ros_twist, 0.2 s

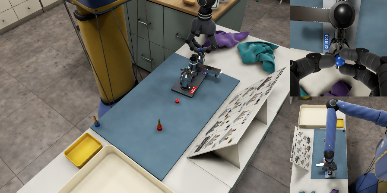R 600 111 140, 0 0 -100, -95 -30 0, 5, tips 0 -17 159, 15 11 160, -15 12 160. Camera 1189 -670 885, -54 39 -74, 64 76 -7

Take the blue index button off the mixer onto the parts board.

twist: {linear: {x: -0.003, y: -0.001, z: 0.006}, angular: {x: 0.00, y: 0.00, z: 0.00}}
gripper: {position: 0.000}
thumb: {thumb_x: 0.000, thumb_y: 0.000, thumb_z: 0.000}
index: {index_x: 0.000, index_y: 0.000, index_z: 0.000}
middle: {middle_x: 0.000, middle_y: -0.009, middle_z: -0.007}
